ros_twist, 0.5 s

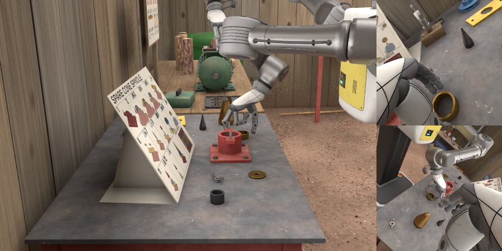R 461 -552 275, 0 0 -100, -16 99 0, 104, tips 9 -10 133, 25 112 135, 6 113 135, -11 113 131. L 405 -235 28, -1 0 -100, -98 -18 0, 62, tips 12 -12 134, 26 -90 135, 7 -90 135, -11 -43 71. Base. Camera 505 1181 474, 6 -96 -29, -100 -5 -3

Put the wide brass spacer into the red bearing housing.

right_twist: {linear: {x: 0.000, y: 0.000, z: 0.000}, angular: {x: 0.00, y: 0.00, z: 0.00}}
right_gripper: {position: 0.104}
right_thumb: {thumb_x: 0.000, thumb_y: 0.000, thumb_z: 0.000}
right_index: {index_x: 0.000, index_y: 0.000, index_z: 0.000}
right_middle: {middle_x: 0.000, middle_y: 0.000, middle_z: 0.000}
right_ring: {ring_x: 0.000, ring_y: 0.000, ring_z: 0.000}
left_twist: {linear: {x: -0.001, y: -0.001, z: -0.003}, angular: {x: 0.00, y: 0.00, z: 0.00}}
left_gripper: {position: 0.057}
left_thumb: {thumb_x: 0.002, thumb_y: -0.009, thumb_z: 0.000}
left_index: {index_x: 0.000, index_y: 0.008, index_z: 0.000}
left_middle: {middle_x: 0.000, middle_y: 0.007, middle_z: 0.000}
left_ring: {ring_x: 0.000, ring_y: 0.000, ring_z: 0.000}
cmd_vel: {linear: {x: 0.000, y: 0.000}, angular: {z: 0.000}}
